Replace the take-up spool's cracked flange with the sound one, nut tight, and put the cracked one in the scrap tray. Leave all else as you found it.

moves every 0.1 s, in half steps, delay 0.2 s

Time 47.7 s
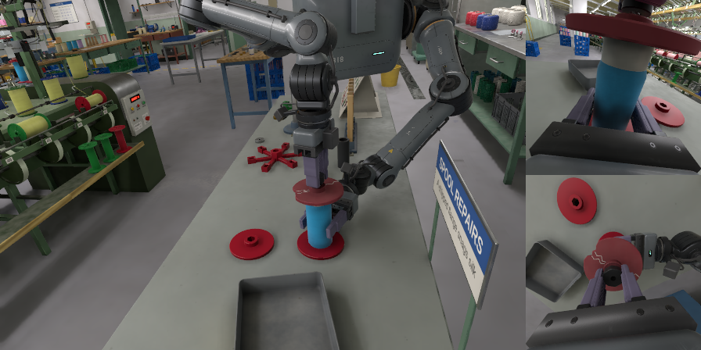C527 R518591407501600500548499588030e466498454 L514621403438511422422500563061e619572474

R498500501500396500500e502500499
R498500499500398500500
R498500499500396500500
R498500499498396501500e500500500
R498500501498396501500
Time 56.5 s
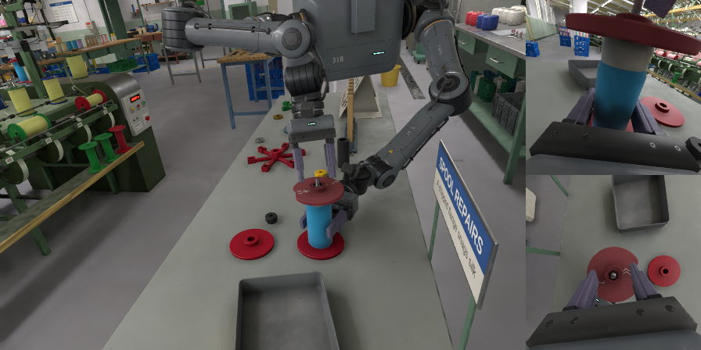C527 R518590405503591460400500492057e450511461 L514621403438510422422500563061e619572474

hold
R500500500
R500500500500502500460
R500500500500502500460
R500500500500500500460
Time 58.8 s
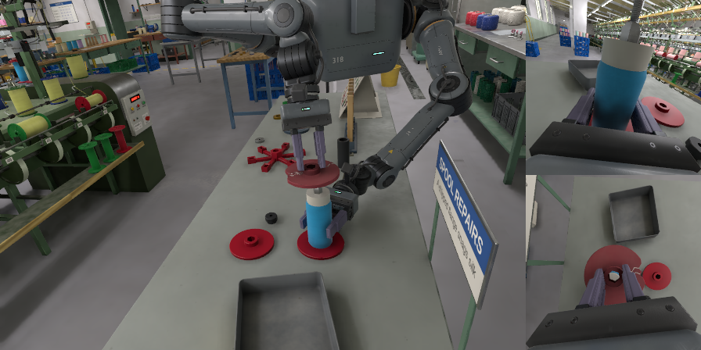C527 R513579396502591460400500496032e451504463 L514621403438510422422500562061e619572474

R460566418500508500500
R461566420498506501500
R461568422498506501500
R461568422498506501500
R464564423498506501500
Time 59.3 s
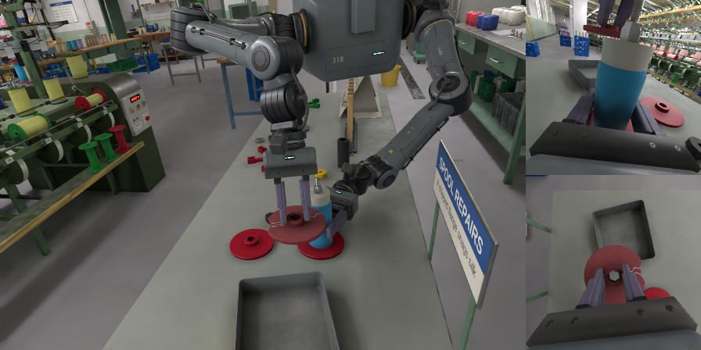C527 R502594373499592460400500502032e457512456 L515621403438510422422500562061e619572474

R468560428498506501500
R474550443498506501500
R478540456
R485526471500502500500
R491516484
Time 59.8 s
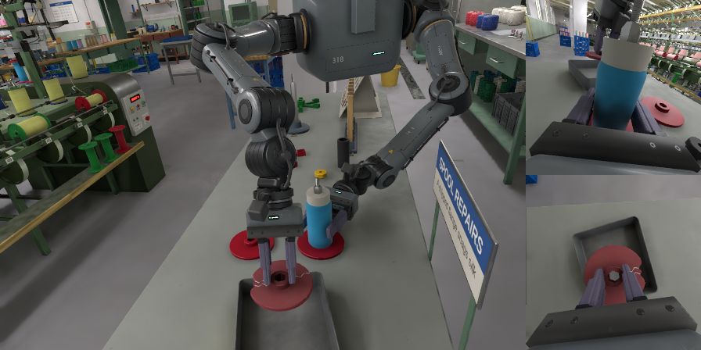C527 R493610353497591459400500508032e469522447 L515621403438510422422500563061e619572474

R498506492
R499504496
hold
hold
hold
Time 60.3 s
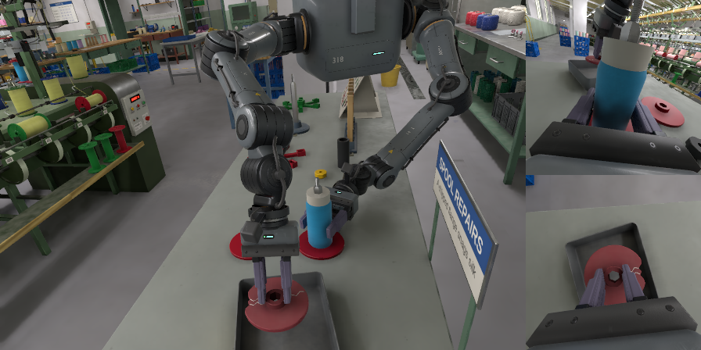C527 R491615349496591459400500509032e474526445 L515621403438510422422500563061e619572474

R500508500
R500520500500502500500
R502538499
R500550500
R500552500
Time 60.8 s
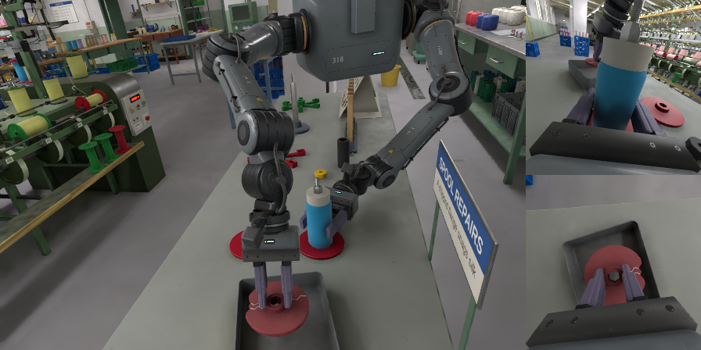C527 R491618349496591459400500509032e475527444 L515621403438510422422500562061e619572474

R500542500
R500532500
R498522501
hold
R500502500
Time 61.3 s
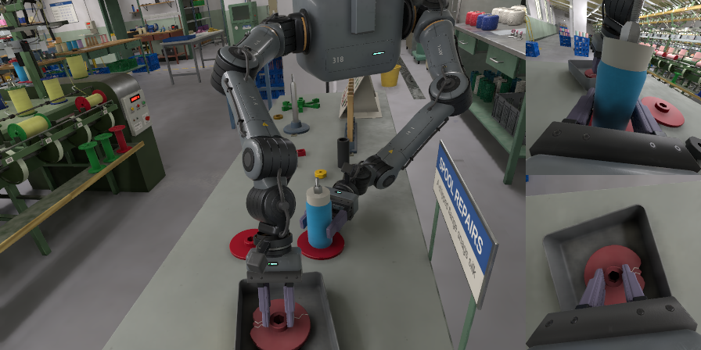C527 R491630349496591460400500510032e478535443 L515621403438510422422500563061e619572474

hold
hold
R500502500500500500524
hold
hold
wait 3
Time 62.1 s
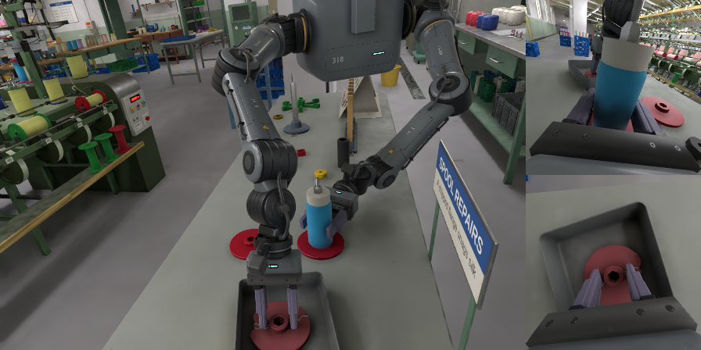C527 R491631349496591460400500510052e479536443 L515621403438510422422500563061e619572474

R500496500
R500488500
R500472500
R499454498
R494448514502500499500
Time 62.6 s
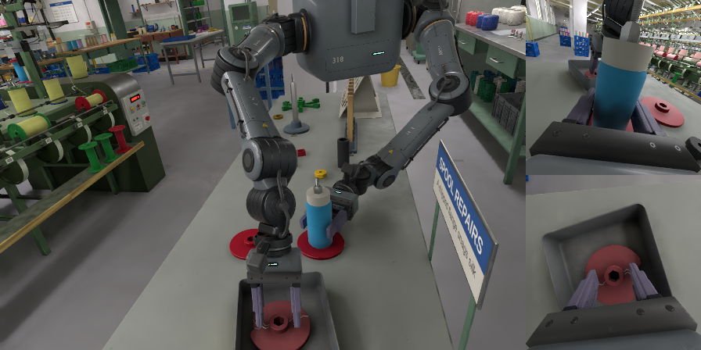C527 R491629349496591460400500510056e478535443 L515621403438510422422500563061e619572474

R488450543508500500500e453452517
R479460573515500500500e444454528
R472472594518500499500e430464538
R468484608522500497500e431474542
R469490610522500497500e436476545
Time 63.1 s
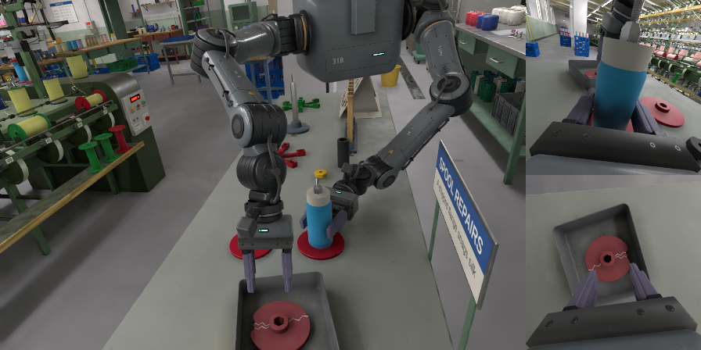C527 R488616360496594466400500509056e468524448 L515621403438510422422500562061e620573474

R469500610522500497500
R468508612522500497500
R468516608522500497500
R472520601522500497500
R476520587518500499500
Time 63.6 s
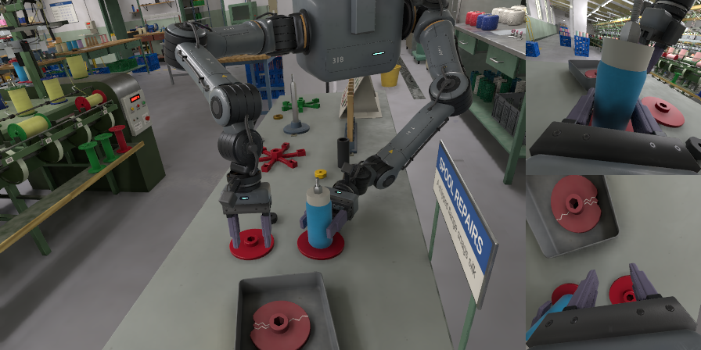C527 R479615390499599485400500509056e450520460 L515621403438510422422500562061e619572474

R479518569515500500500
R486514550512500498500
R492508530
R496504514504500501500
R498502507
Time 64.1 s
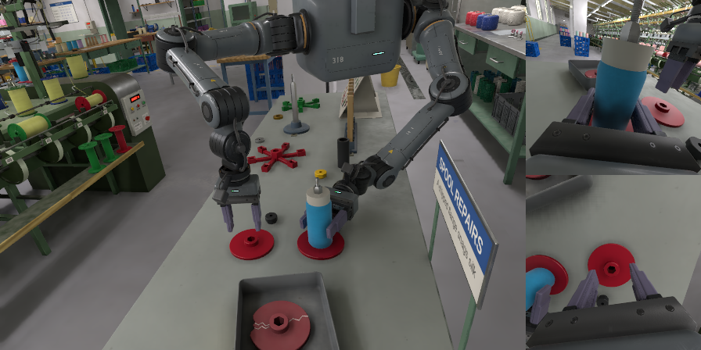C527 R473620409500600498400500509056e441522469 L515621403438510422422500562061e619572474

hold
R499500502
hold
hold
hold
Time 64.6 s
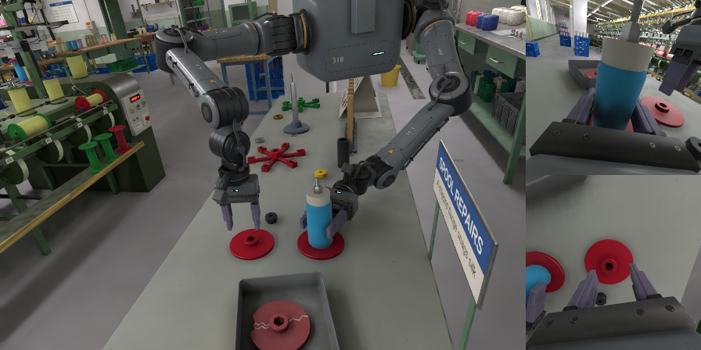C527 R473620411500600500400500509056e440522470 L515621403438510422422500562061e619572474

R502506499500498500500
R504514501500494500500
R509524503499490498500
R512534507499486498500e508502491
R508540506500488500500e511506488
R505542503500492500500
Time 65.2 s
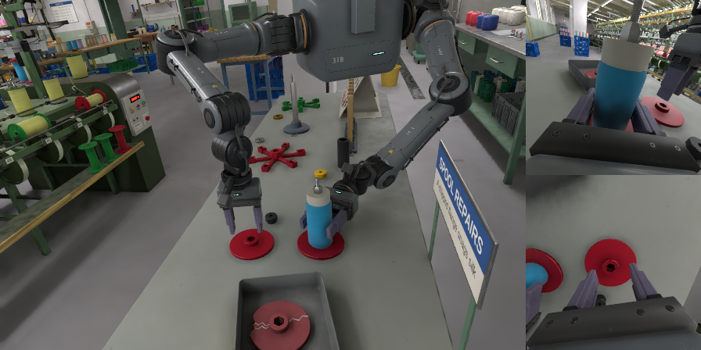C527 R474624412500600500400500504056e441523470 L515621403438510422422500562061e619572474

R503534503
R502520501
hold
hold
R499498498500500500460
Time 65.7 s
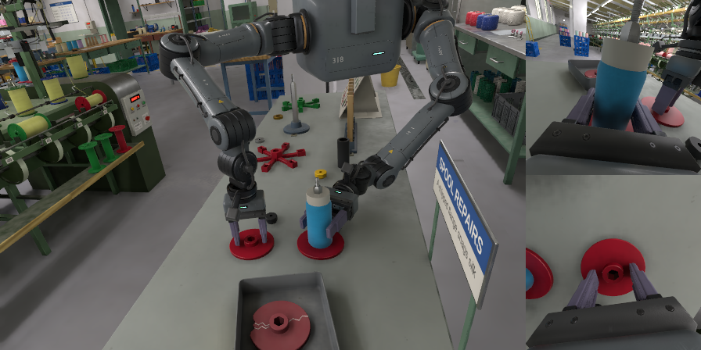C527 R476633412500600500400500498056e443526467 L514621403438510422422500563061e619572474

R499500498500500500460
R500500500500500500460
hold
R500500500500500500460
hold
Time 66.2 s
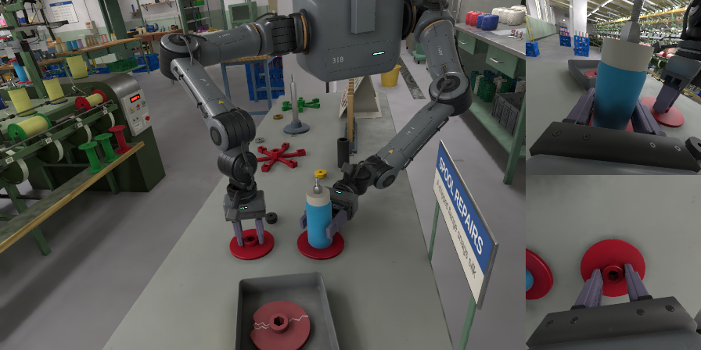C527 R476633412500600500400500498034e443526467 L514621403438510422422500563061e619572474

hold
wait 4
R500490500
R500480500
R506462498
R514446498
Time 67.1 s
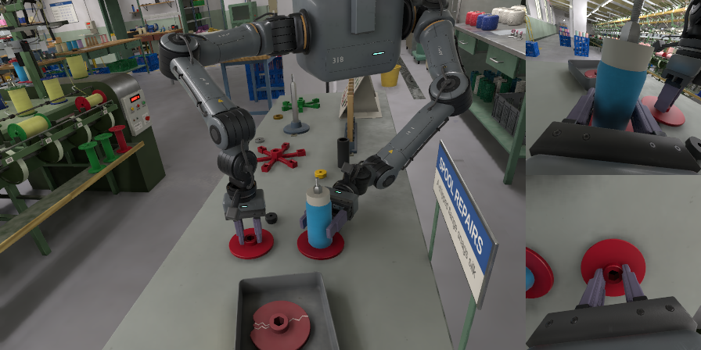C527 R476631412500600500400500498032e443525467 L514621403438510422422500563061e619572474

R525428494
R534414494500498500500
R540404494e512458492
R544398495502498499500e517450488
R546396492e520442490
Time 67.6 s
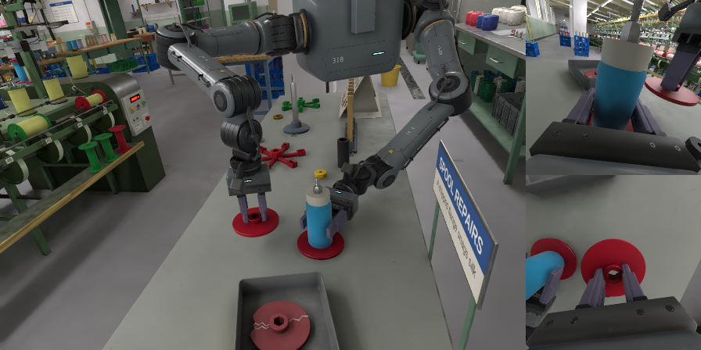C527 R482613411500600499400500498032e442520469 L514621403438510422422500563061e619572474

R548400492500498500500e529434487
R556406491e539428484
R566418490500498500500e550432478
R580448488502496499500e558442472
R586480488e565458466
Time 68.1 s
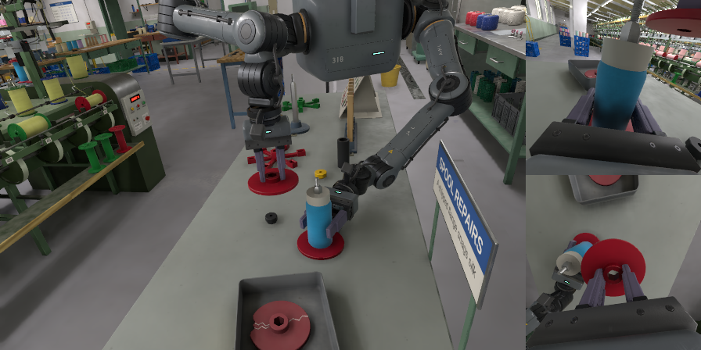C527 R496585409500600500400500496032e449503465 L514621403438510422422500563061e619572474

R578502489e557478468
R562512491
R541510496
R520506498
R510502497
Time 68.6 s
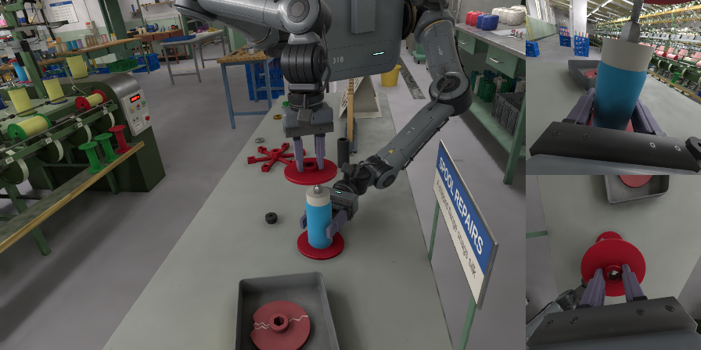C527 R516582407500600501400500495032e464494457 L514621403438510422422500563061e619572474

hold
R502500499
hold
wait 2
R500508500498498501500
R501516502
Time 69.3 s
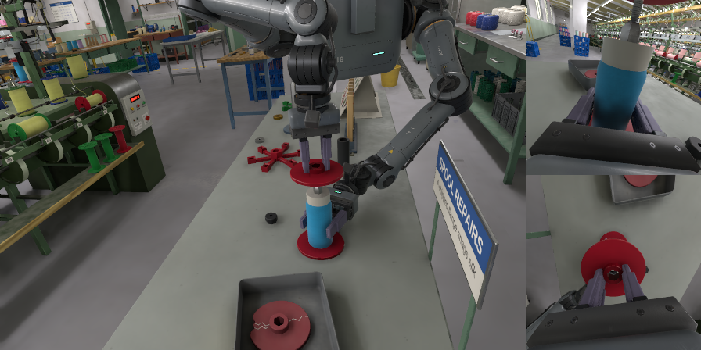C527 R518583407501600500400501495032e466494456 L514621403438510422422500563061e619572474

R501526502
R501534502
R501534502501498502500
R500528500
R500522500500500500500
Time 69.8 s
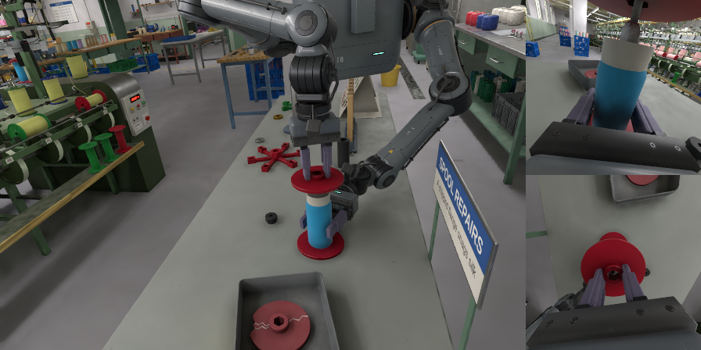C527 R518589407500600500400500494032e466497455 L514621403438510422422500563061e619572474

R498520501
R499514498
R499510498
hold
R498504501
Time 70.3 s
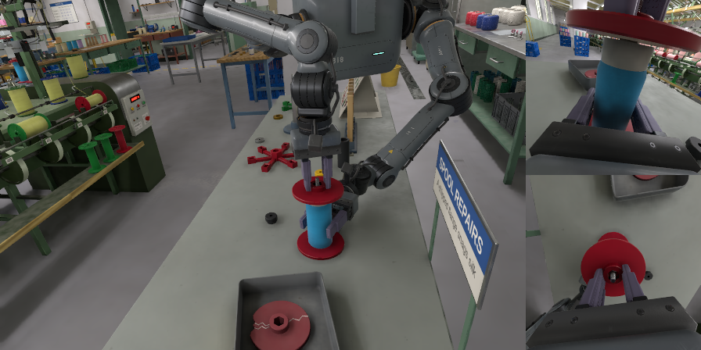C527 R518595407500600500400500493032e466500453 L514621403438510422422500562061e619572474

hold
hold
R500504500500500500524
hold
hold
hold
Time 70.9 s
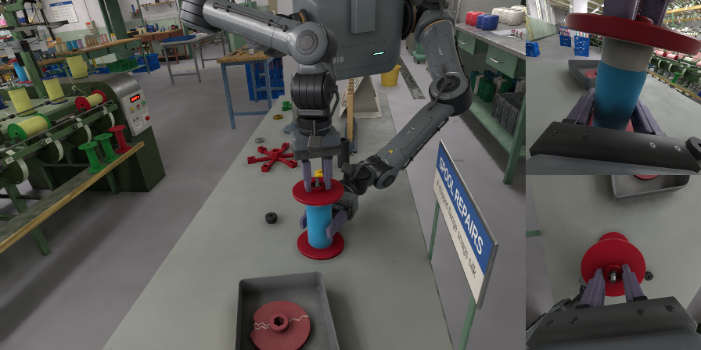C527 R518595407500600500400500493032e466500453 L514621403438510422422500562061e619572474

hold
R498500501
R500498500
R500490500
R500478500
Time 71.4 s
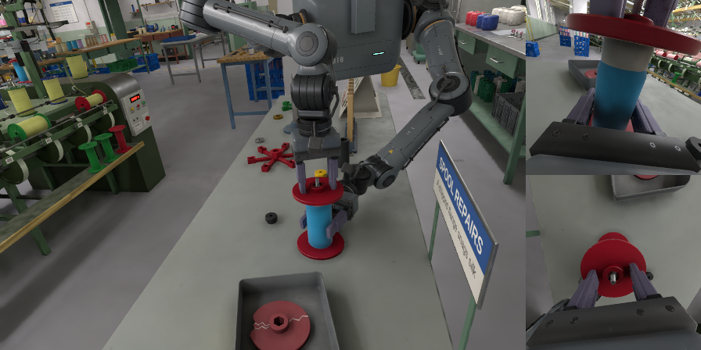C527 R518596407500600500400500493056e466500453 L514621403438510422422500563061e619572474

R498458501500498500500e499474511
R494444506500494500497
R481450519501480502500
R470468530501466502500
R461486537500454500500
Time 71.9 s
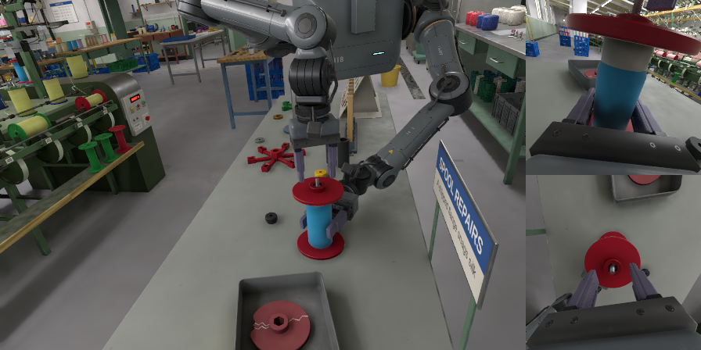C527 R517587407500600500400500491056e465496456 L515621403438510422422500563061e619572474

R458504540500446500500
R460528540500442500500
R463550536500440500500e463518524
R464566534500440500500e466526519
R466572533500440500500e464550513
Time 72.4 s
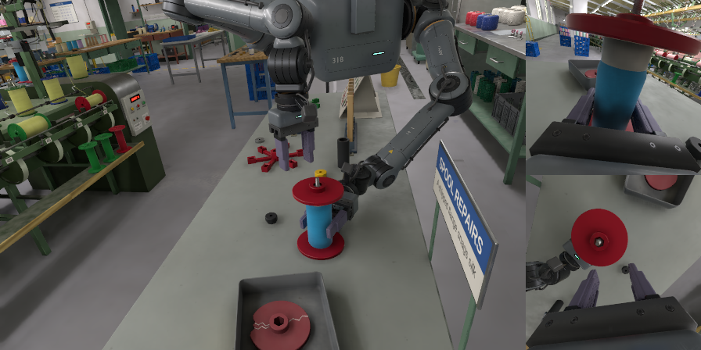C527 R507585417500600499414499449053e454496464 L515621403438510422422500562061e619572474

R466574533502438499500e461554516
R464572534500438500500e464556519
R466570531500442500500e465560521
R470566530500444500500e472556519
R472558525500450500500e475548520
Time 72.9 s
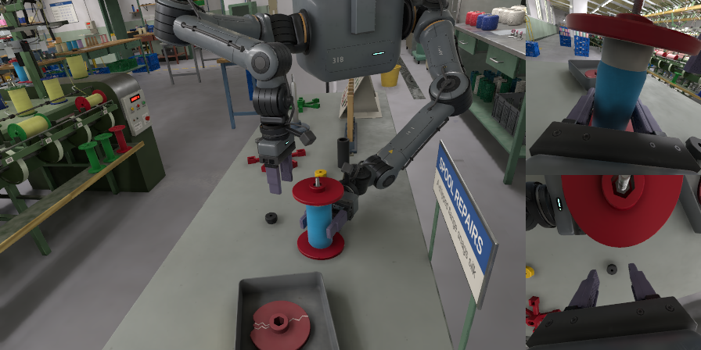C527 R497605427500600500457500410053e444508469 L515621403438510422422500562061e619572474

R477548522500458500500e481538519
R480540517500466500500e482530518
R485530513500474500500e486524515
R490520509500484500500e494518508
R495510504500492500500e495510506
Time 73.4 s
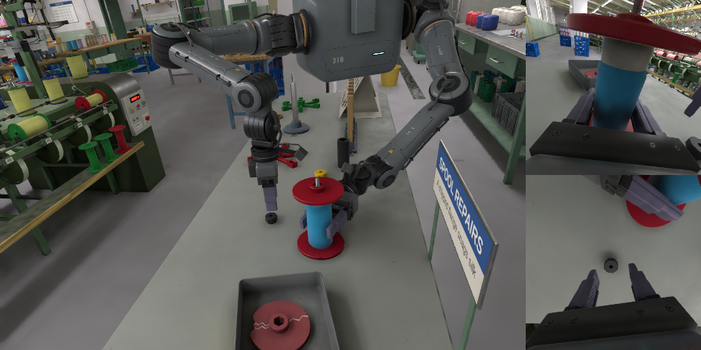C527 R490620433500600500500500400053e438520474 L515621403438510422422500563061e619572474

R499504502e497500503
R499502502500498500500
R500502500
hold
hold
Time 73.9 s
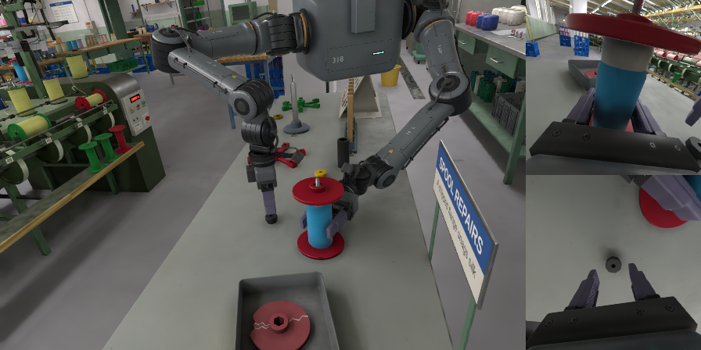C527 R489623435500600500509500400053e436522476 L515621403438510422422500563061e619572474

hold
R500510500
R500522500
R500536500
R500546500e505524490
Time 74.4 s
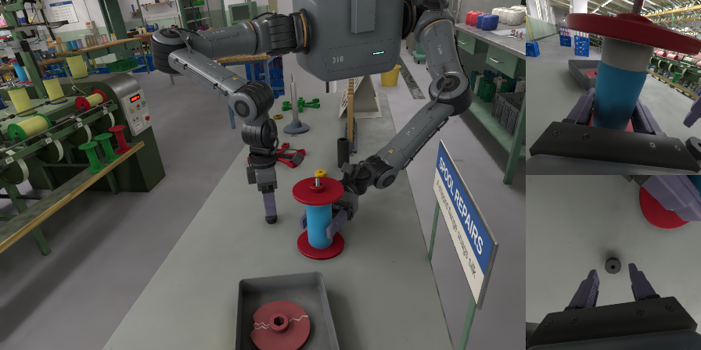C527 R489625435500600500509500400053e437522475 L515621403438510422422500562061e619572474

R499540498e503524491
R500526500498502501500e503512497
R500512500e503504497
R500504500500500500500e502504499
hold
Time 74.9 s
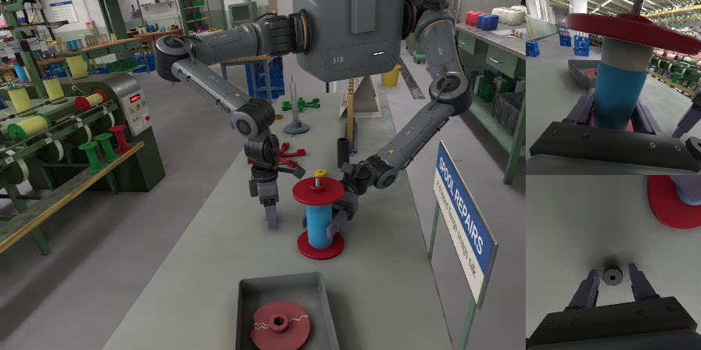C527 R489634435500600499508499400053e438527473 L515621403438510422422500563061e619572474

R500500500500500500460
R500500500500500500460
R500500500500500500460
hold
R500498500500500500460
R500498500500500500466
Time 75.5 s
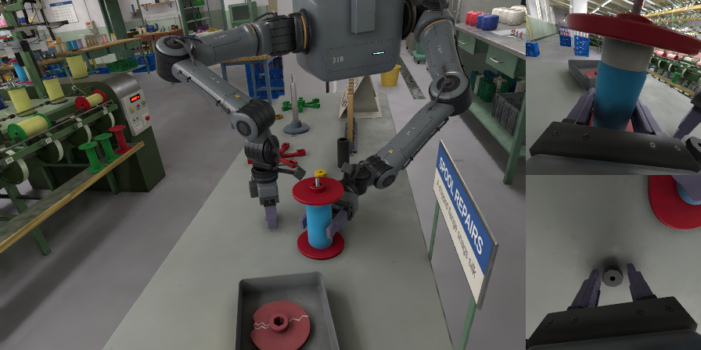C527 R489634434500600500508500400041e438527473 L515621403438510422422500562061e619572474

R500500500
hold
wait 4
R500492500
R502480499
R505462496
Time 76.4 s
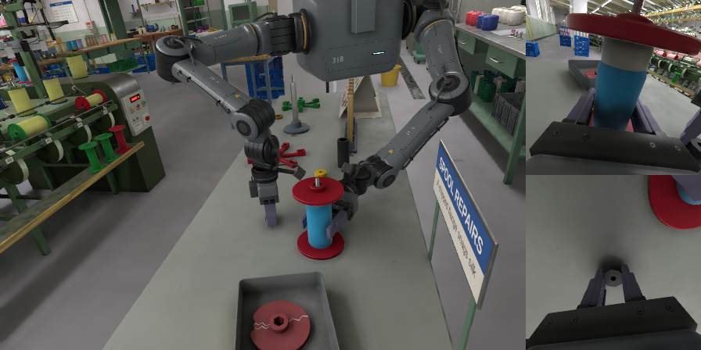C527 R489634435500600500508500400030e438527473 L515621403438510422422500563061e619572474

R508448491
R516430483500498500500
R525416478
R529406472500498500500
R532402469e523448478
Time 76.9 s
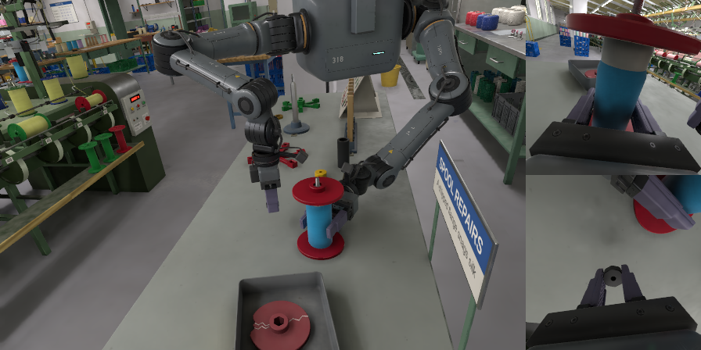C527 R492620432500600499509499400030e438524474 L514621403438510422422500562061e619572474

R534400467502496501500e532424474
R535402464e539414476
R542408460500498500500e545422476
R550420451500498500500e556430470
R558446443500496500500e570440462
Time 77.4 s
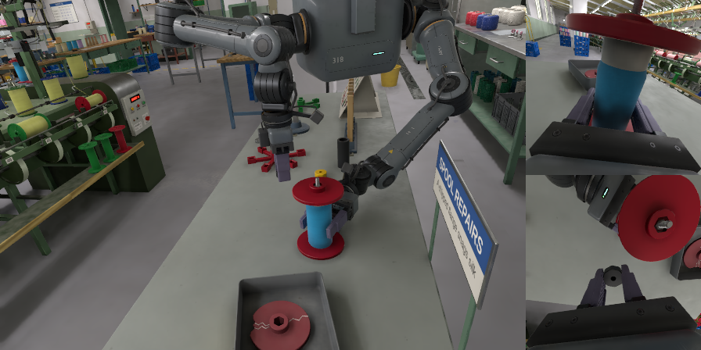C527 R501593423500600500511500401030e445507468 L515621403438510422422500562061e619572474

R563472439e574462456
R555496448500498500500e566486457
R542510460
R521516479
R506516494
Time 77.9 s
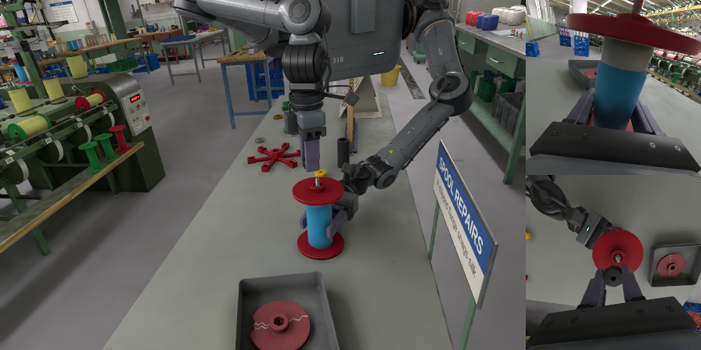C527 R516583408500600500514500401030e463494458 L514621403438510422422500563061e619572474

R500510500
R498506501
hold
hold
hold
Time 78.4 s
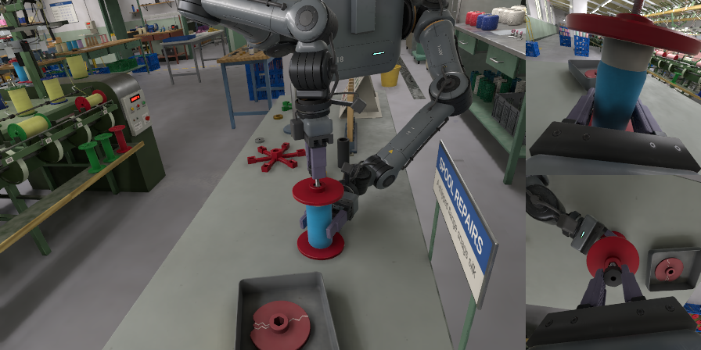C527 R518586407500600500514500401030e466496455 L514621403438510422422500563061e619572474

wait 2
R501504502
R501506502
R500510500
R500512500
R500514500
R500514500
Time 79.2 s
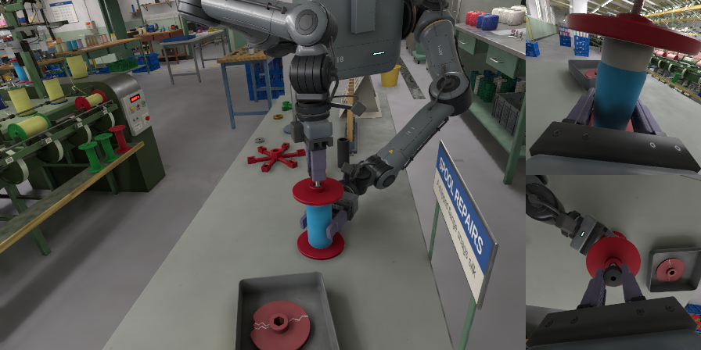C527 R518588407500600500514500401030e466497455 L514621403438510422422500563061e619572474

R500514500
R500512500
R500508500
hold
hold
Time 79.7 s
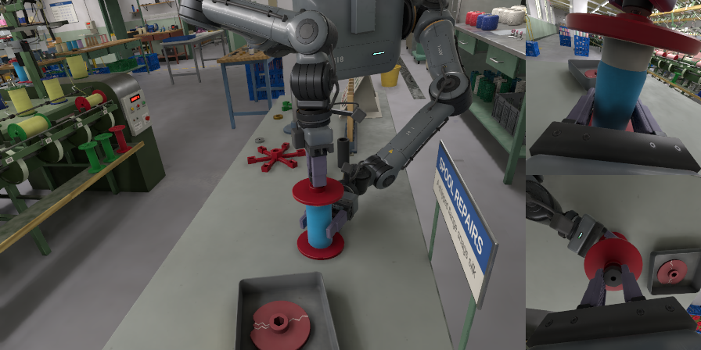C527 R518591407500600500514500401030e466498454 L514621403438510422422500563061e619572474

R500504500500544500500
R500504500500590500500
R500504500500606500500e497514497
R500504500500610500500
R500504500500610500500e498508499
R499504498500608500500e504496499
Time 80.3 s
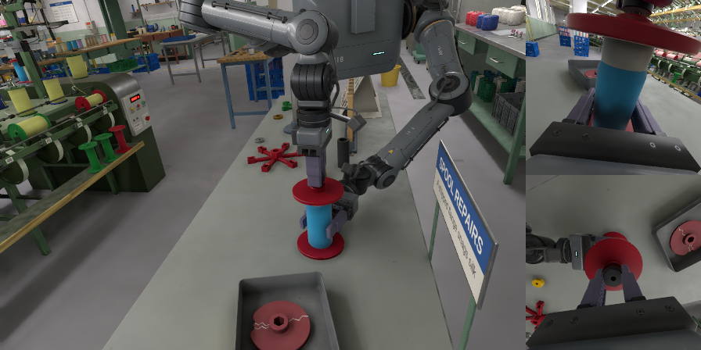C527 R518591407500600500452500412030e465500453 L514621403438510422422500563061e619572474

R499504498500608500500
R499504498500608500500e499506498
R499504498500608500500e504498499
R499504498498608501500
R499506498498608501500e498502501
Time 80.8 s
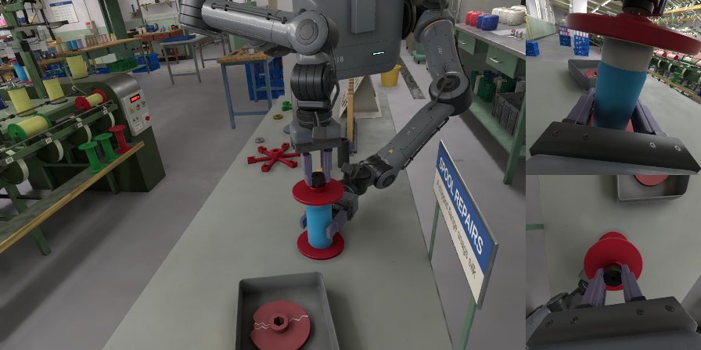C527 R518591407500600501400500495030e465501453 L514621403438510422422500563061e619572474

R499504498498610501500e502494501
R499504498498610501500
R499504498498608501500e496510499
R497504497500608500500e500498500
R497504497500608500500e500498500
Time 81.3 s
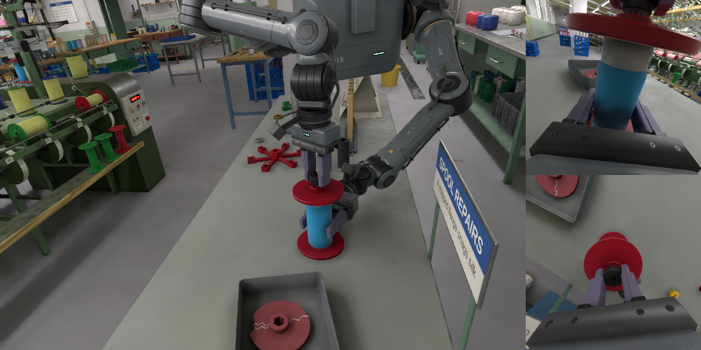C527 R518591407500600501445500583030e465501453 L514621403438510422422500563061e619572474

R498506499498610501500
R498506499499610502500e500500500
R498504499500608500500e502494501
R496504499500608500500
R496506501499610502500e498502501
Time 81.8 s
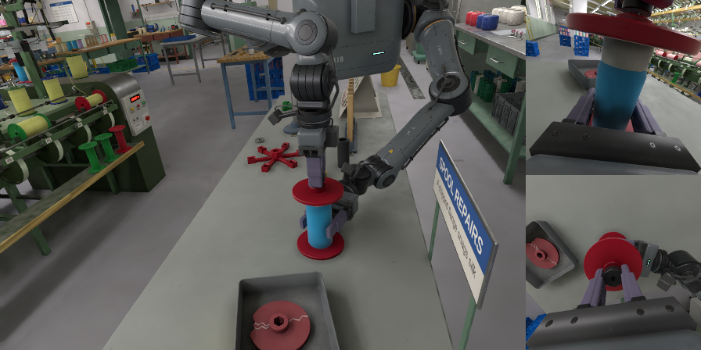C527 R518591407501600501542499591030e465502453 L514621403438510422422500563061e619572474

R496506501499610502500e501492502
R496504501500608500500
R496504499500602500517
R498504501501572502500
R498504501501536502500
